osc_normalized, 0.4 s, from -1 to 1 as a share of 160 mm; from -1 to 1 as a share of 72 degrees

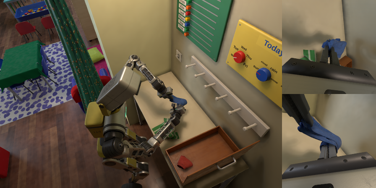R 494 235 139, 36 89 -28, 82 -17 55, 4. L 428 269 180, 50 4 -87, 85 -20 48, 7. Base. Camera 288 -614 1284, -7 66 -75, 99 -4 -12

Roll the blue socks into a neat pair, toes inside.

[-0.001, 0.002, 0.001, 0.129, 0.305, -0.093, 0.98, 0.049, -0.031, -0.073, 0.000, 0.000, 0.000, 0.92, 0.000, 0.000, 0.000]
